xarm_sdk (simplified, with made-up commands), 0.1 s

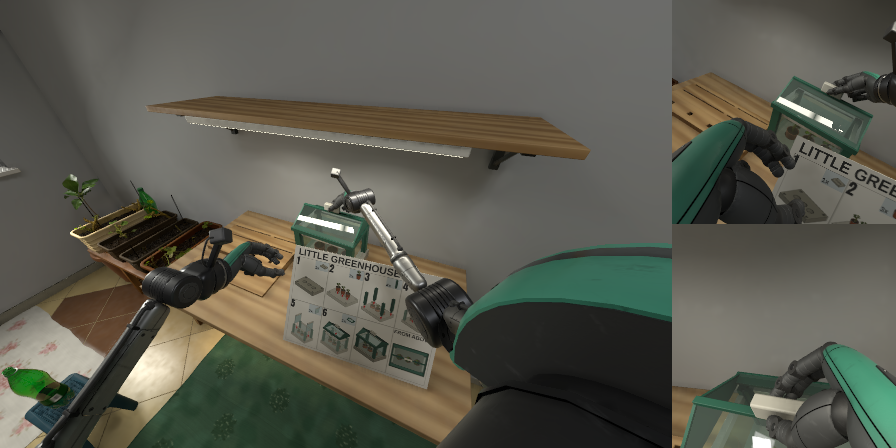R 682 -403 266, 63 35 -70, 49 -87 1, 11, tips 15 32 124, 23 58 125, 7 59 125, -10 43 56, -22 42 51. L 471 -125 303, -14 -76 -64, -98 18 0, 30, tips 15 -24 124, 24 -69 125, 6 -69 125, -10 -40 66, -22 -39 60. Base. Head -31 36. Camera 76 -46 696, 69 -42 -58, -52 -85 0
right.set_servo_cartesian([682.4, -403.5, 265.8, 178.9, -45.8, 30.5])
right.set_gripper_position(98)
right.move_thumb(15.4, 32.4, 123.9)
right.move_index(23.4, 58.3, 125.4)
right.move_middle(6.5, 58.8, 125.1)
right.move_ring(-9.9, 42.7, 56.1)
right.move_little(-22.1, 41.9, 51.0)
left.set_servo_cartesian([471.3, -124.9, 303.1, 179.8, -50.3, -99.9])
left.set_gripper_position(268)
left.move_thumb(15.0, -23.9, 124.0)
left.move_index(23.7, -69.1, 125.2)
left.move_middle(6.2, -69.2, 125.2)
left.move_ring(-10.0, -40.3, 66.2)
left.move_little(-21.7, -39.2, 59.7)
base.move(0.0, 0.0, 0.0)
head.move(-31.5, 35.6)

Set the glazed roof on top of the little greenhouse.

right.set_servo_cartesian([682.3, -403.4, 265.2, 178.8, -45.8, 30.5])
right.set_gripper_position(0)
right.move_thumb(18.4, 47.4, 118.9)
right.move_index(22.8, 50.3, 122.9)
right.move_middle(6.0, 51.8, 122.0)
right.move_ring(-10.1, 42.1, 56.0)
right.move_little(-21.6, 41.5, 51.0)
left.set_servo_cartesian([471.0, -124.5, 303.3, 179.8, -50.3, -99.9])
left.set_gripper_position(267)
left.move_thumb(15.1, -23.8, 124.0)
left.move_index(23.6, -69.2, 125.2)
left.move_middle(6.2, -69.5, 125.2)
left.move_ring(-10.6, -40.4, 65.9)
left.move_little(-21.5, -39.3, 59.8)
base.move(-0.1, -0.1, 0.0)
head.move(-31.4, 35.6)
